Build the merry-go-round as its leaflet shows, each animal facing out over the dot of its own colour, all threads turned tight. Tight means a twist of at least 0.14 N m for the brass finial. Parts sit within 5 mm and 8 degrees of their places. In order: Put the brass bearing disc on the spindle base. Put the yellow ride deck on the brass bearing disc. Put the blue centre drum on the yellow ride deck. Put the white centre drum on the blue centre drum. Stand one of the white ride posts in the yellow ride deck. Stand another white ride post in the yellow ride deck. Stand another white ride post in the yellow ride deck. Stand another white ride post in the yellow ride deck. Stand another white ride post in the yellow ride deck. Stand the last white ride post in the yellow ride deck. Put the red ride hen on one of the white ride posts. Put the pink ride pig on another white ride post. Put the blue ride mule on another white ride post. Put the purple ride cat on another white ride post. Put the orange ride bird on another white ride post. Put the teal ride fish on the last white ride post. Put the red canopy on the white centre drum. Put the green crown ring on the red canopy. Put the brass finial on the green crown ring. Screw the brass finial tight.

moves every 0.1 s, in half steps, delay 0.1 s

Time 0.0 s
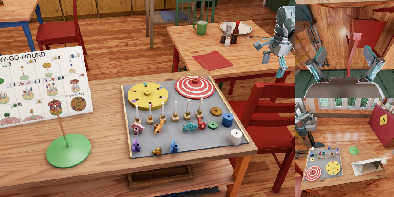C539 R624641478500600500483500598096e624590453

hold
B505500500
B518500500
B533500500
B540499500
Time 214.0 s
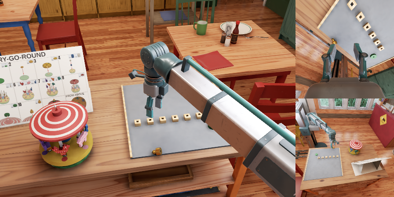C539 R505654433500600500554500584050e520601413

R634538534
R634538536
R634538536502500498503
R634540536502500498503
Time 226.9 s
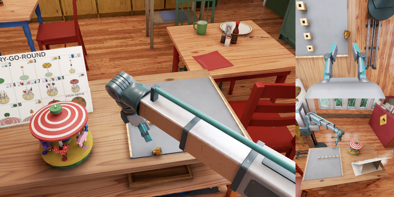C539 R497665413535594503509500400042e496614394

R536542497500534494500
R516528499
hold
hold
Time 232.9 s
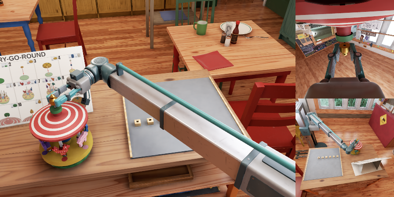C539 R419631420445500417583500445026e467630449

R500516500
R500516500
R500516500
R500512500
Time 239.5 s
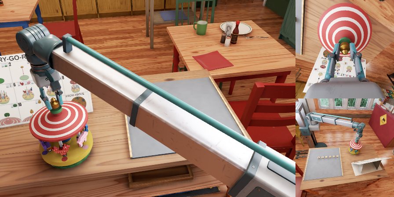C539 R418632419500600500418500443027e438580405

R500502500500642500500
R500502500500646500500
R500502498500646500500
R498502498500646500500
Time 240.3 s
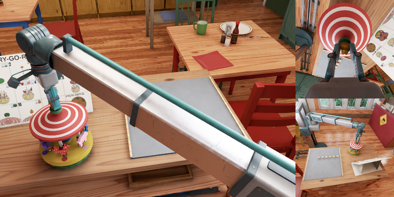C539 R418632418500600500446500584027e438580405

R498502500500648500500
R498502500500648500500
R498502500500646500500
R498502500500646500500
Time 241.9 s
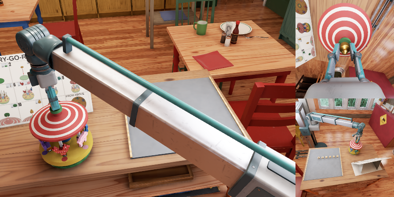C539 R418632418500600500539500408027e438581405

R500502500500640500500
R500500500500602500500
hold
hold
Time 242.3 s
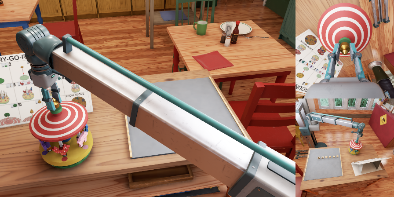C539 R418632418500600500470500405027e438581405

hold
hold
hold
R500500500500500500510
R500500500500500500509
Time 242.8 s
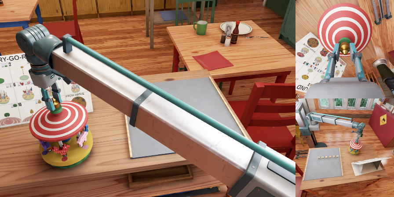C539 R418632418500600500466500406027e438581405

hold
hold
R500500500500476500500
R500500500500432500500
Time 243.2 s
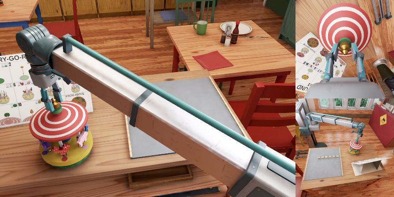C539 R418632418500600500466500406036e438581405

R500500500500390500500
R500500500500364500500
R500500500500356500500
R500500500500352500500
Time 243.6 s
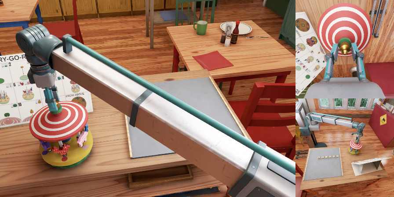C539 R418632418500600500523500403036e438581405

R500500500500352500500
R500500500500352500500
R500500500500352500500
R500500500500352500500
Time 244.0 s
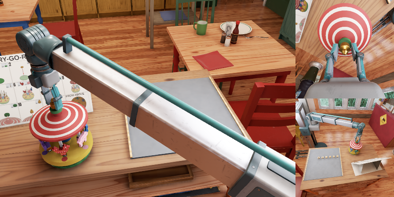C539 R418632418500600500588500452036e438581405

R500500500500352500500
R500500500500352500500
R500500500500352500500
R500500500500352500500
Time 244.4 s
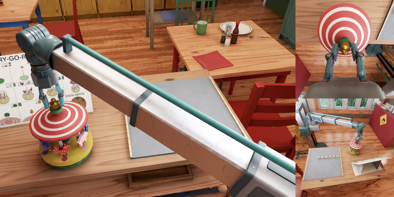C539 R418632418500600500595500532036e438581405

R500500500500352500500
R500500500500352500500
R500500500500352500500
R500500500500352500500
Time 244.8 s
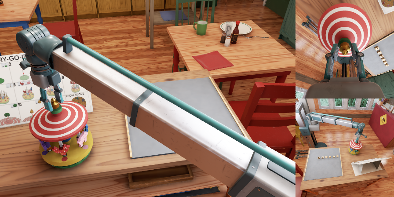C539 R418632418500600500540500592036e438581405

R500500500500352500500
R500500500500352500500
R500500500500352500500
R500500500502354500500
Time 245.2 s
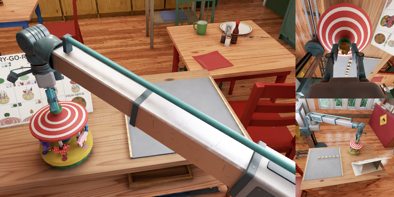C539 R418632418500600500459500591036e438581405

R500500500502354500500
R500500500500352500500
R500500500500352500500
R500500500500352500500
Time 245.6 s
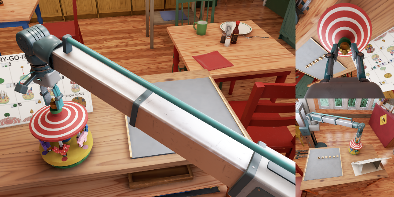C539 R418632418500600500405500531036e438581405

R500502500500352500500
R500500500500352500500
R500500500500376500500
R500500500500422500500
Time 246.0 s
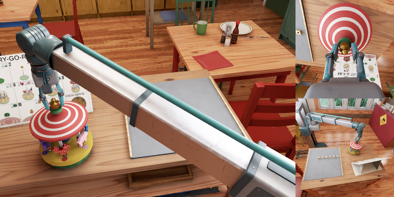C539 R418633418500600500413500451036e438581405

R500500500500464500500
hold
R500500500500498500481
hold
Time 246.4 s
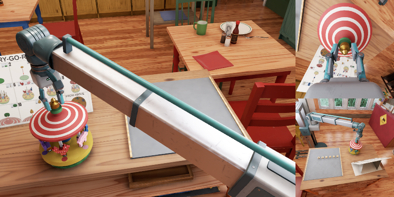C539 R418633419500600500428500431036e438581405

hold
hold
hold
hold
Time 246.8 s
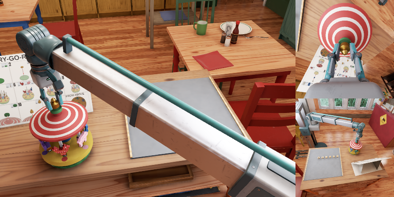C539 R418633418500600500428500431027e438581405

R500500500500524500500
R500500500500570500500
R500500500500612500500
R500500500500636500500
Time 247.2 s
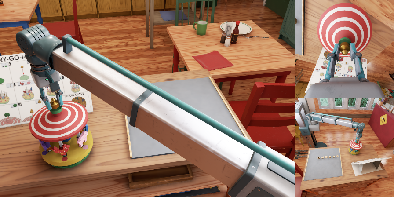C539 R418633418500600500415500447027e438581405

R500500500500644500500
R500500500500648500500
R500500500500648500500
R498500500500648500500
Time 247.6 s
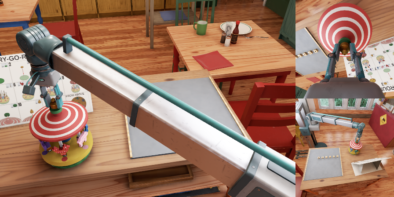C539 R418633418500600500403500524027e438581405

R498500500500648500500
R498500500500648500500
R498500500500648500500
R498500500500648500500
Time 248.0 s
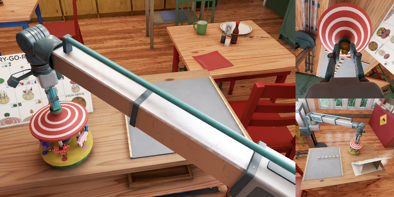C539 R418633418500600500453500588027e438581405

R498500500500648500500
R498500500500648500500
R498500500500648500500
R498500500500648500500
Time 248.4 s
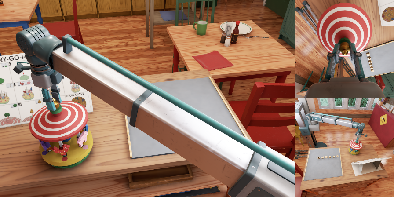C539 R418633418500600500533500594027e438581405

R498500500500648500500
R498500500500648500500
R498500500500648500500
R500500500500648500500
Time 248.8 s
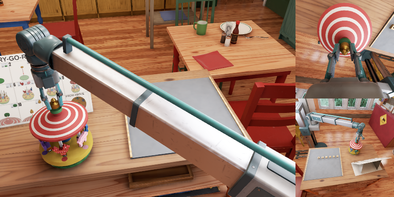C539 R418633418500600500592500539027e438581405

R500500500500648500500
R500500500500648500500
R500500500500648500500
R500500500500648500500
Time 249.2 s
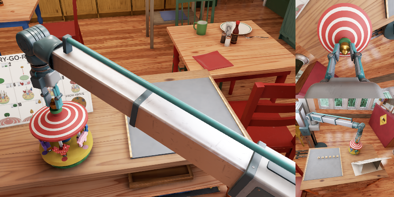C539 R418633418500600500591500458027e438581405

R500500500500648500500
R500500500500648500500
R500500500500648500500
R500500500500648500500
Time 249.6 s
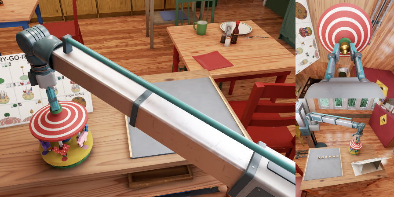C539 R418633418500600500530500405027e438581405

R500500500500624500500
R500500500500580500500
hold
hold
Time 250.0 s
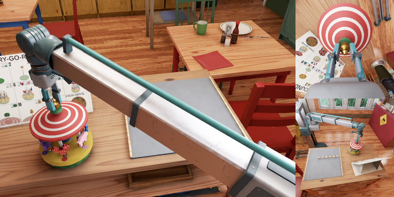C539 R418633418500600500467500406027e438581405

hold
hold
R500500500500500500510
R500500500500500500509
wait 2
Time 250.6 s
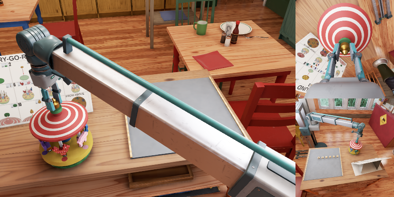C539 R418633418500600500465500406028e438581405

hold
hold
R500500500500492500500
R500500500500454500500
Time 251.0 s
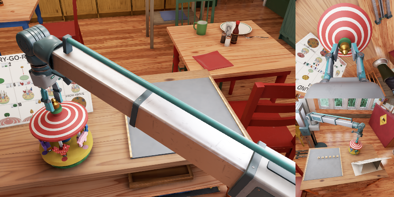C539 R418633418500600500465500406036e438581405

R500500500500408500500
R500500500500374500500
R500500500500358500500
R500500500500354500500
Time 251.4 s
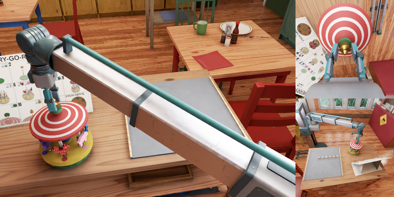C539 R418633418500600500513500401036e438581405

R500500500500352500500
R500500500500352500500
R500500500500352500500
R500500500500352500500
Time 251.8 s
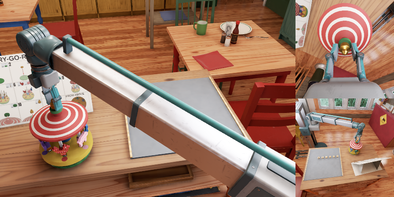C539 R418633418500600500582500443036e438581405

R500500500500352500500
R500500500500352500500
R500500500500352500500
R500500500500352500500
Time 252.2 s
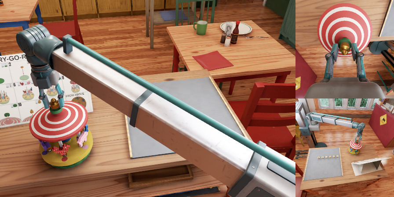C539 R418633418500600500598500522036e438581405

R500500500500352500500
R500500500500352500500
R500500500500352500500
R500500500500352500500
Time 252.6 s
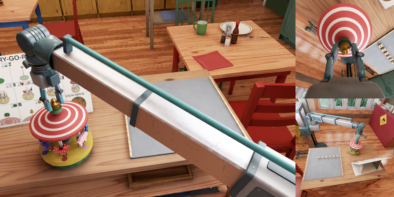C539 R418633418500600500549500587036e438581405

R500500500500352500500
R500500500502352500500
R500500500502352500500
R500500500500352500500
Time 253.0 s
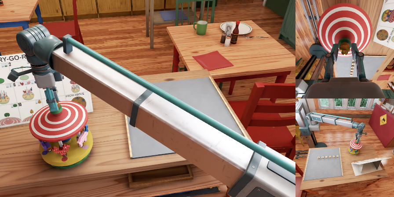C539 R418633419500600500469500595036e438581405

R500500500500352500500
R500500500500352500500
R500500500500352500500
R500500498500352500500
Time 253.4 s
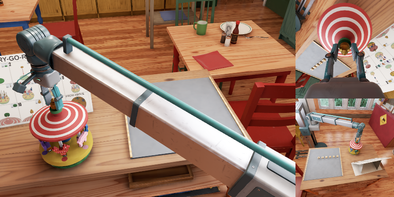C539 R418633419500600500409500541036e438581405

R500500500500352500500
R500500500500352500500
R500500500500360500500
R500500500500398500500
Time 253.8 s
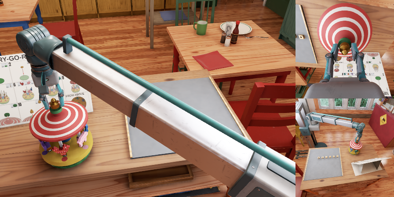C539 R418633418500600500409500460036e438581405

hold
hold
R500500500500494500481
hold
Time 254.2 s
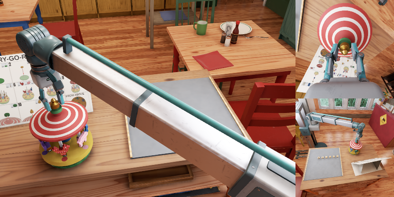C539 R418633418500600500427500431036e438581405

hold
hold
hold
hold
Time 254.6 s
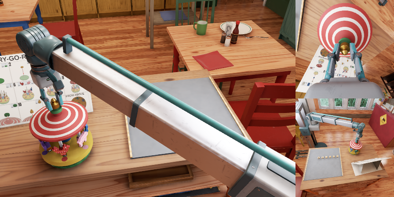C539 R418633418500600500428500431027e438581405

R500500500500508500500
R500500500500546500500
R500500500500592500500
R500500500500628500500
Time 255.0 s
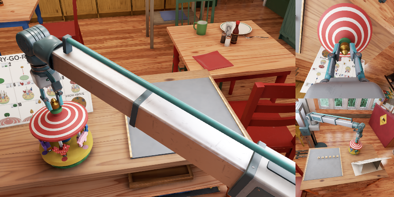C539 R418633418500600500420500440027e438581405

R500500500500642500500
R500500500500646500500
R500500500500648500500
R500500500500648500500
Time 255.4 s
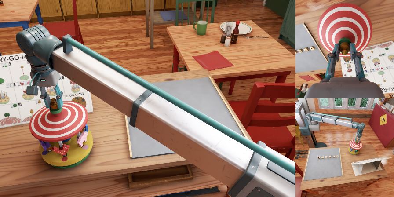C539 R418633418500600500401500514027e438581405

R500500500500648500500
R500500500500648500500
R500500500500648500500
R500500500500648500500
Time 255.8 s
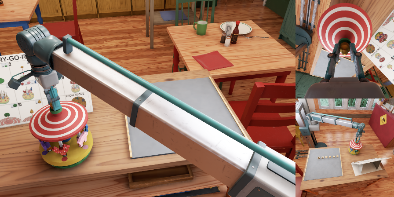C539 R418633418500600500444500583027e438581405

R500500500500648500500
R500500500500648500500
R500500500500648500500
R500500500500648500500
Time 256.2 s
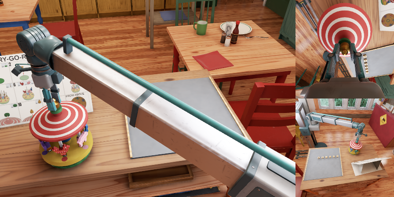C539 R418633418500600500523500597027e438581405

R500500500500648500500
R500500500500648500500
R500500500500648500500
R500500500500648500500
